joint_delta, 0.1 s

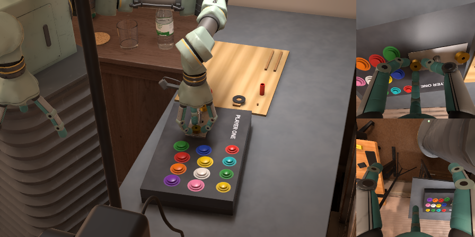R joints 103 42 -71 138 -107 125 146, 305 -169 274, 0 0 -100, 0 100 0, 142, tips 0 -82 147, 71 41 147, -71 41 147. L joints 76 51 -81 117 -135 113 167, 431 244 86, -1 0 -100, -75 67 1, 28, tips 0 22 146, 19 -12 147, -19 -11 147. Torso joints 408. Base. Camera 1208 -625 1022, -55 57 -61, 74 67 -5

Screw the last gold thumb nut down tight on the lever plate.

L499499501500499501507501t500499500i500500500m500500500 B500500500
